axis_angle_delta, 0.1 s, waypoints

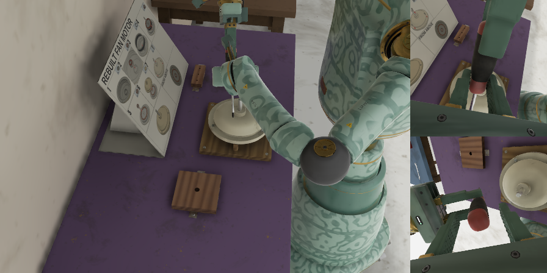R 417 -7 307, 0 60 -80, 1 -80 -60, 60. L 415 33 257, 0 -76 -64, -100 0 1, 24. Base. Camera 529 1022 1090, -3 -68 -73, -100 4 0

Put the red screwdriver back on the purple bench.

right position: -0.3 -7.0 3.0; rotation: -0.75 0.51 -0.42 0.9
left position: 0.1 3.0 -2.0; rotation: 0.57 0.60 0.57 7.7; gripper: 0.0
base: 0.0 -0.1 0.1
